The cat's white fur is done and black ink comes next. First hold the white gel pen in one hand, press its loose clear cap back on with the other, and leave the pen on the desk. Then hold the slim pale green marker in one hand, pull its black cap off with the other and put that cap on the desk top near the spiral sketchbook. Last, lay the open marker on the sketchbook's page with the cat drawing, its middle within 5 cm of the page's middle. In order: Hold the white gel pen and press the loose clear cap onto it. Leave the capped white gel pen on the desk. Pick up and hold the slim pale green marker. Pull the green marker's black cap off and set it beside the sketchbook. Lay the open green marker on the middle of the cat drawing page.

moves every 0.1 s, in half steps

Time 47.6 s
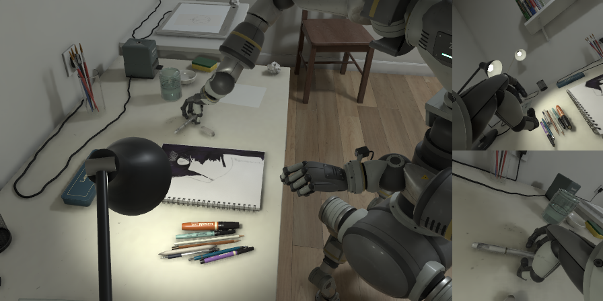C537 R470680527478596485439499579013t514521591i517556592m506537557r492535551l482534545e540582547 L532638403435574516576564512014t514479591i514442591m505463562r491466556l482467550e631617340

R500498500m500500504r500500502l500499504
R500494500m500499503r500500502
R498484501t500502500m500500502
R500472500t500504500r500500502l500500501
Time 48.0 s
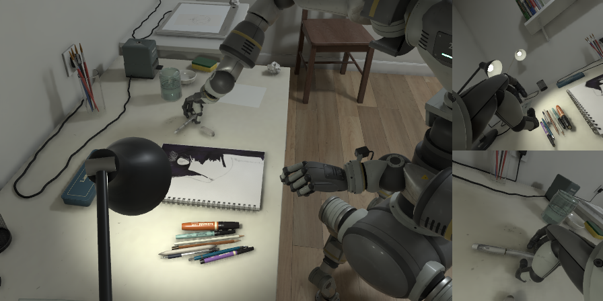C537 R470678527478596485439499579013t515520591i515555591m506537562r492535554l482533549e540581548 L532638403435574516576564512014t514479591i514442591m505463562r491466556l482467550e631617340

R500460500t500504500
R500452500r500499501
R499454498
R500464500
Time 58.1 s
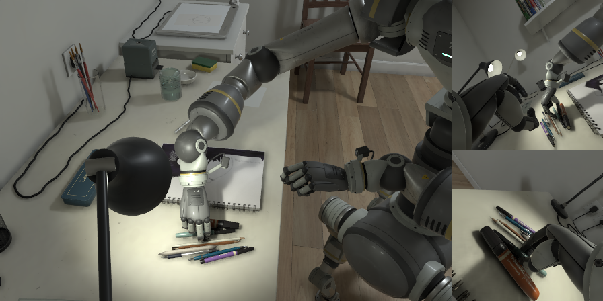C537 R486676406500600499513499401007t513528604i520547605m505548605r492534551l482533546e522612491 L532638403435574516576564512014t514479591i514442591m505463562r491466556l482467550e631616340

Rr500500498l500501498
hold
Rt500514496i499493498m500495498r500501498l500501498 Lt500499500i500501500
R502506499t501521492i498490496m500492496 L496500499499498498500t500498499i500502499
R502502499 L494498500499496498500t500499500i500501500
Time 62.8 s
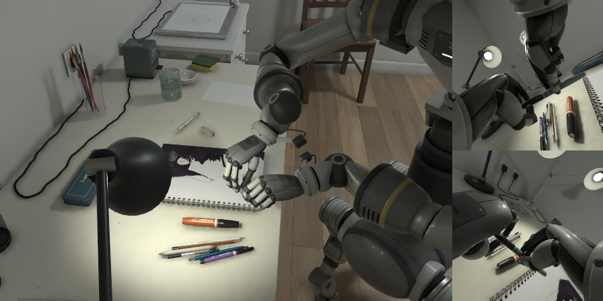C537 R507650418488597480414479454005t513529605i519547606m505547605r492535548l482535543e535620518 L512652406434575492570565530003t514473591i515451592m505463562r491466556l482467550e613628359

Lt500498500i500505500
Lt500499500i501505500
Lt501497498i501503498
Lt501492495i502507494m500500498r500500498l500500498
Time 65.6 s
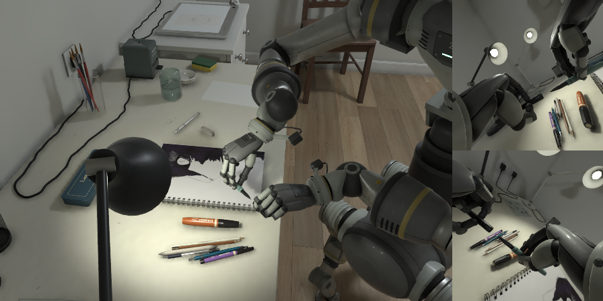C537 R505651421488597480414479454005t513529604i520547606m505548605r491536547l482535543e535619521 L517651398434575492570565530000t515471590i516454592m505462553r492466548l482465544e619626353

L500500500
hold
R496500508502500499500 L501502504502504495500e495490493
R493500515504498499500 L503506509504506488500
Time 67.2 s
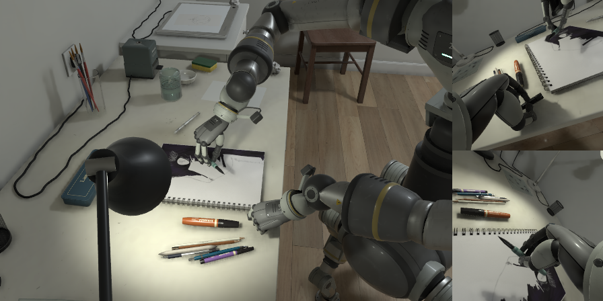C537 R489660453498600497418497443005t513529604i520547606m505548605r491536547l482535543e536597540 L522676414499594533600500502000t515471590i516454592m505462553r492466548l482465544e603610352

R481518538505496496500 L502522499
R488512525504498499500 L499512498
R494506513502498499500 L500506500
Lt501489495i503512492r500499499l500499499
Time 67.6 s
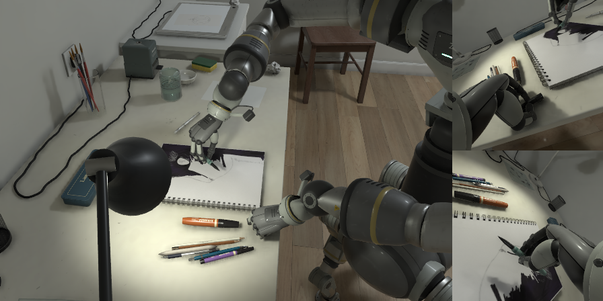C537 R486663459500600500419500441005t513529604i520547606m505548605r491536547l482535543e537595541 L522679414500594533600500502000t515471590i516454592m505462553r492466548l482465544e603612353

hold
hold
Rt503521491m499490494 Lt501493497i502508495
Lt500499499i500502499
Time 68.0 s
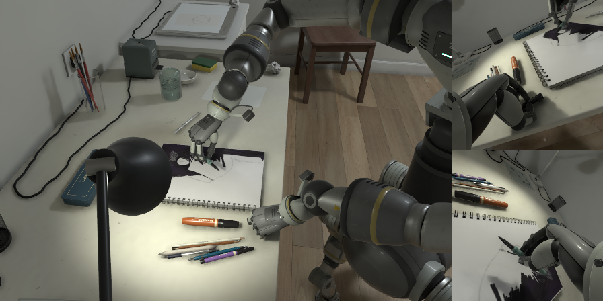C537 R486663459500600500419500441005t513529604i520547606m505547605r491536547l482535543e537595541 L522679414500594533600500502000t515471590i516454592m505462553r492465547l481464543e604612353

Lt500501500i499500500
L500502500i499499500
Lt500501500i500499500
Lt500501500i500499500
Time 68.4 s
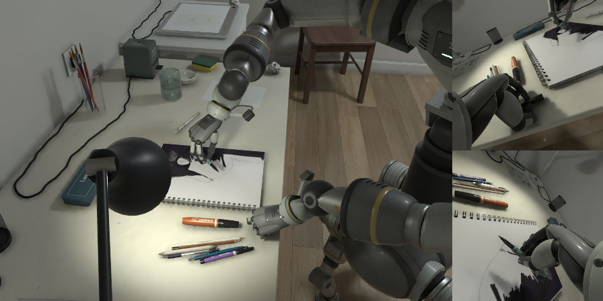C537 R486663459500600500419500441005t513529604i520547606m504547604r491536547l482535543e537595541 L522680414500594533600500502003t515473590i516453592m505462553r492465547l481464543e604612353

Lt500505501i499496500
Rm500491496 Lt499508500i498490499m500501504r500500503l500501501
Lt499508500i498489499m500500505r500501503l500501503
Lt499506500m500500505r500501506l501502505
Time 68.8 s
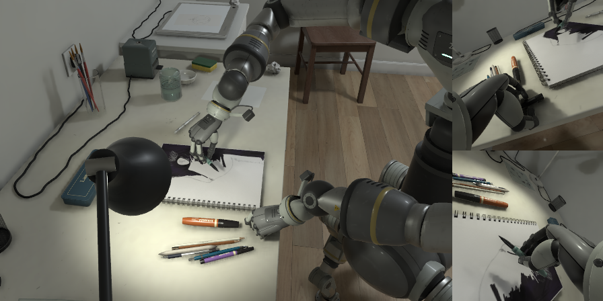C537 R486663459500600500419500441005t513529604i520547606m504547605r491536547l482535543e537595541 L522680414500594533600500502013t514479590i514444591m505463556r492465549l481465544e604612353

Li500499501m500500506r500501506l501502506
L500502500t500499501i500500501
R500502500 Lt500496500i500503499m500501502r500500501l500500501
R500508500 Lt500493499i501506498m500500497r500500498l500500498
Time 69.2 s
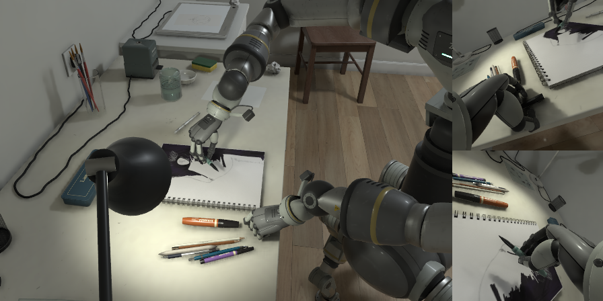C537 R486663459500600500419500441005t513529604i520548606m504547605r491536547l482535543e537595541 L522680414500594533600500502015t514480590i514443591m505463562r492466555l482467549e604612353

R500514500 Lt501490497i502509496m500500497l501500498
R500518500 Lt501490497i502509497m500500497r500500498l501500498
R500522500 L500498500t501492498i501507498m500500497r500500498l501499498
R500524500 L500490500t499505502i498493504m500500504r500500502l500500502
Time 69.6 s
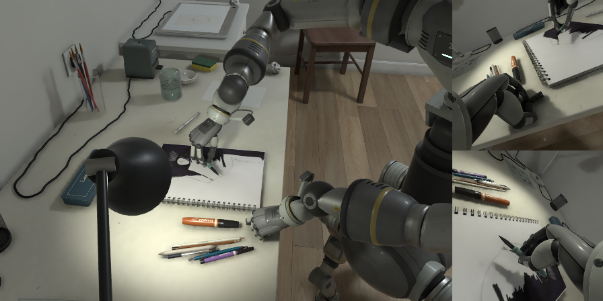C537 R486666459500600500419500441005t513529604i520548606m504547605r491536547l482535543e537597541 L522680414500594533600500502001t515471588i516451588m505463558r492466552l483467547e604612353

R500526500 L500480500t499508503i498491504r500500502l500500502
R499522498 L500468500t499508503i498491503m500500502
R500518500 L500458500t500503501i500498500m500500501r500500502l500500502
R498514501 L498448501
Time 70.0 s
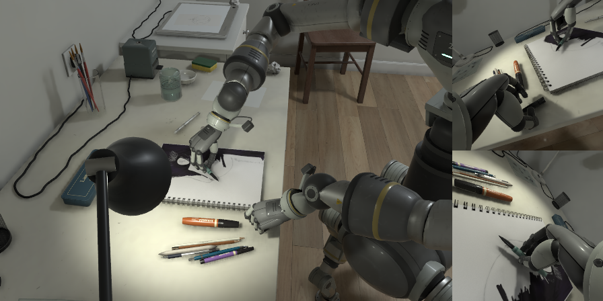C537 R486671459500600500419500441005t513529604i520548606m504547605r491536547l482535543e537600540 L522674414500594533600500502013t514478591i514443592m505463561r492466555l482467549e604609351

R500512500 L500450500t500499500r500500501e495468487
R500508500 L500460500t500499500i500501500
L500476500
R500502500 L500488500
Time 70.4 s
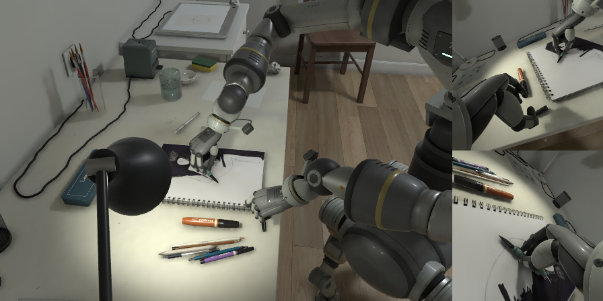C537 R486673459500600500419500441005t513529604i520548606m504547605r491536547l482535543e537600539 L522665414500594533600500502011t514477591i514444591m505464562r492466556l482467550e603604349

hold
hold
Rt501518493i498491496m501492496 L502498499499498503500t500502500i500499500
Rt500508498i499496499m500497499 L506494498498498505500t499505500i499495500
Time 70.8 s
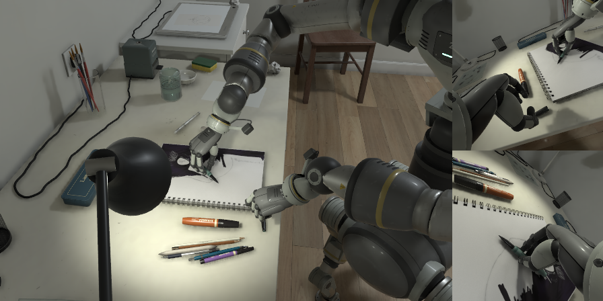C537 R486673459500600500419500441005t513529604i520548606m505547605r491536547l482535543e537601539 L522664414499594533600500502011t514477591i514444591m505464562r492466556l482467550e603604349

Rt500499500i500501500m499500500 L510488499496498506500t499508500i499492500
Rm499501500 L515480499494498508500t498510501i499490500
Ri500501500 L517478500491496511500t499510502i499489502
Rt500500499i500501500m500501500 L518478498491496511500t499511506i499489506
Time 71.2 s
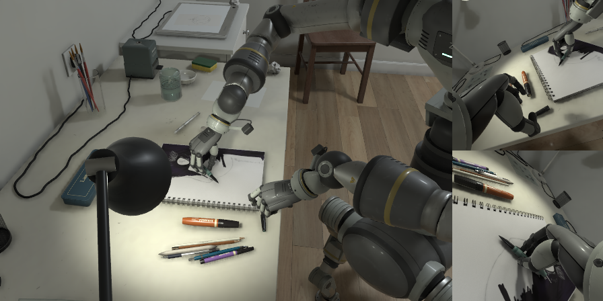C537 R486673459500600500419500441009t513527605i520549606m504549605r491536547l482535543e537601539 L525661413492595529600507504027t513488592i513433592m505464562r492466556l482467550e607605347

Rt500499500i500502500m500502500 L519476500491496511500t500509506
R500500500t500495500i500508500m500507500r500500501l500500501 L519476500491496511500i500496504
R500494500t500491500i500512499m500509500r500499503l500499503 L519478500491496511500e512500492
R500486500t500490500i500516499m501511500r501497504l500499502 L518478498491496511500
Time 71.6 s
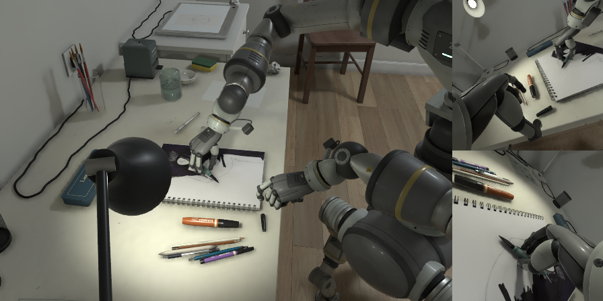C537 R486673459500600500419500441021t513522605i520556605m504555605r491536548l481534544e537600539 L529656413483596522599516506040t513497598i513425598m505464562r492466556l482467550e610606345

R500474500t500490500m501511500r500499505l501499504 L518476498491496511500
R500462500t500490500i500509500m501511500 L518476498491496511500
R501448504501502504500t500489500i500508501m500511500r500500503 L519478500491496511500
R503440509500502506500t500489500i500508501m500510500r500499502l500500501 L519478500491496511500
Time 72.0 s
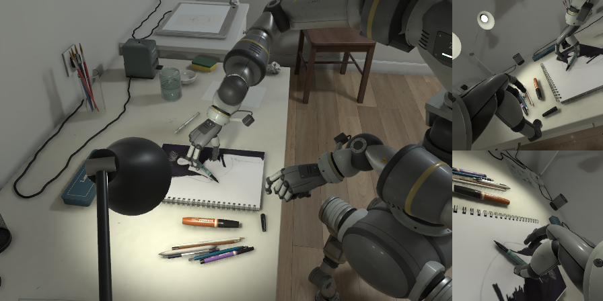C537 R486665459499600500419499441047t513510605i520570605m505569605r491534553l482533548e537596541 L532651412474595515597525508040t513497598i513425598m505464562r492466556l482467550e613607343

R505438521499500515500t500493500r500500502l500500501 L518478498491496511500
R508442535498500524500l500500501 L518478498493496511500
R509446545498500530500r500500501l500500501 L519478500493496511500e505500496
R513448549497500533500 L519478500491496511500e503498497
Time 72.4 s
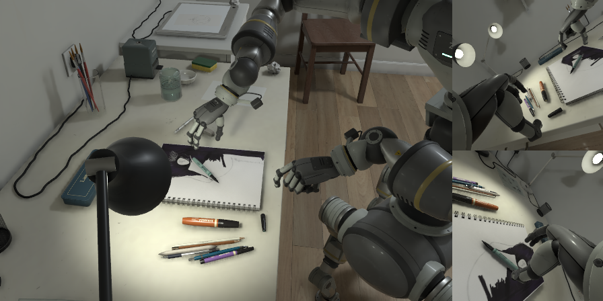C537 R487652466483599499420486442060t513503605i520575606m505575605r491534555l482533549e541582548 L536646412466594509594533509040t513497598i513425598m505464562r492466556l482467550e615608342

R512452547497498533500 L516478499491496511500
R512456542497498528500 L516480499493496509500
R509466533497500522500 L512486498494496506500
R503478522499500515500 L508492499496498506500
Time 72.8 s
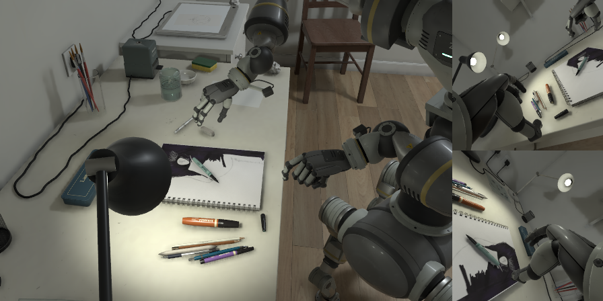C537 R489642475463593497425468442060t513503605i520575606m505575605r491534555l482533549e545565552 L539642411459591503591540510040t513497598i513425598m505464562r492466556l482467550e616608342

R502490512499500509500 L504496501
hold
R500500500500500500500
hold
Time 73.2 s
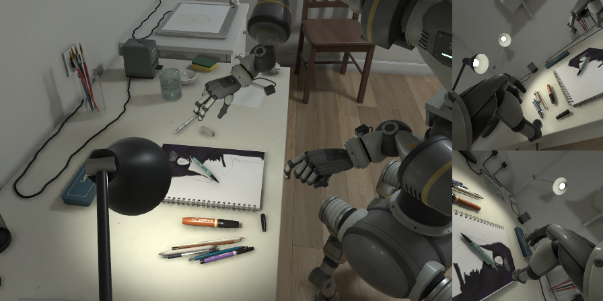C537 R489641476459591496427465442060t513503605i520575606m505575605r491534555l482533549e546563552 L540641411458591502590542510040t513497598i513425598m505464562r492466556l482467550e616609342

hold
hold
hold
hold
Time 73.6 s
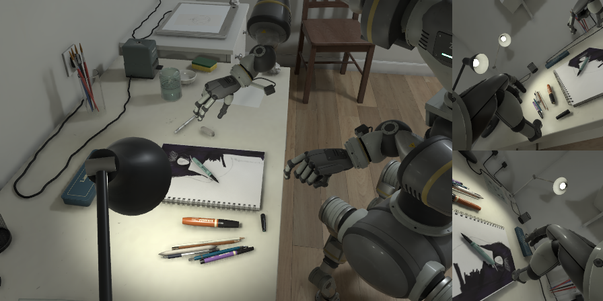C537 R489641476459591496427465442060t513503605i520575606m505575605r491534555l482533549e546563552 L540641411458591502590542510040t513497598i513425598m505464562r492466556l482467550e616609342

hold
hold
hold
hold
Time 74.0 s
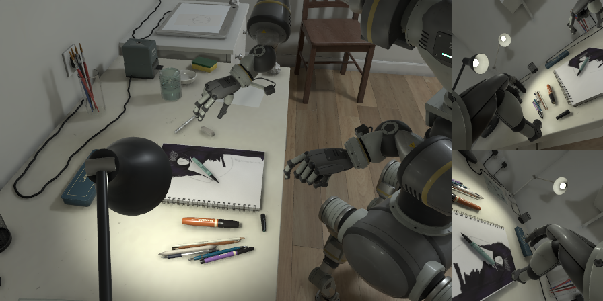C537 R489641476459591496427465442060t513503605i520575606m505575605r491534555l482533549e546563552 L540641411458591502590542510040t513497598i513425598m505464562r492466556l482467550e616609342

done
